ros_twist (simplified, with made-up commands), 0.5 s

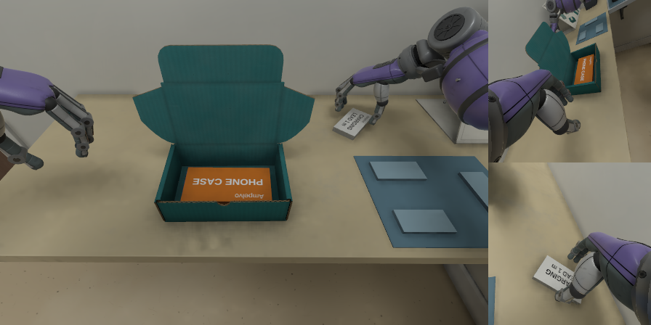R 695 -277 801, 0 0 -100, 66 75 0, 70, tips 15 5 125, 21 89 126, 4 90 125, -13 90 122. L 439 256 913, 0 0 -100, -50 87 0, 39, tips 15 -20 124, 21 -74 125, 4 -74 125, -13 -75 121. Base. Head 0 47. Camera 208 0 1143, 68 0 -73, 0 -100 0

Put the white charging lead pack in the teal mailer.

right_twist: {linear: {x: -0.001, y: 0.000, z: -0.039}, angular: {x: 0.00, y: 0.00, z: 0.00}}
right_gripper: {position: 0.067}
right_thumb: {thumb_x: 0.000, thumb_y: 0.005, thumb_z: 0.000}
right_index: {index_x: 0.000, index_y: -0.004, index_z: 0.000}
right_middle: {middle_x: 0.000, middle_y: -0.005, middle_z: 0.000}
right_ring: {ring_x: 0.000, ring_y: -0.002, ring_z: 0.000}
left_twist: {linear: {x: 0.000, y: 0.000, z: 0.000}, angular: {x: 0.00, y: 0.00, z: 0.00}}
left_gripper: {position: 0.040}
left_thumb: {thumb_x: 0.000, thumb_y: 0.000, thumb_z: 0.000}
left_index: {index_x: 0.000, index_y: 0.000, index_z: 0.000}
left_middle: {middle_x: 0.000, middle_y: 0.000, middle_z: 0.000}
left_ring: {ring_x: 0.000, ring_y: 0.000, ring_z: 0.000}
cmd_vel: {linear: {x: 0.000, y: 0.000}, angular: {z: 0.000}}
head: {pan: 0.00, tilt: 0.00}
